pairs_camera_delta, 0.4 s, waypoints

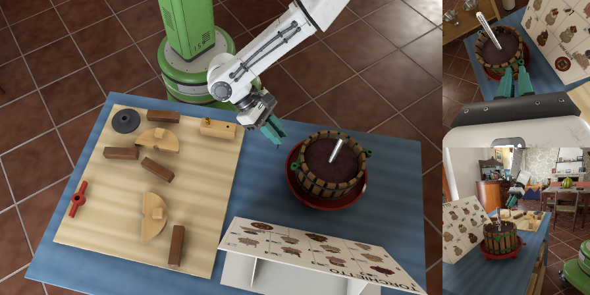R 151 -29 902, 64 65 40, -54 76 -37, 15. Base. Camera 1014, -5 -47 -88

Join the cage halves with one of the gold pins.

position x=+47 y=+35 z=-28 rotation rx=-0.1 ry=+1.0 rz=+1.4 grip=-14 | base forward=+0 left=+0 turn_left=+0.0
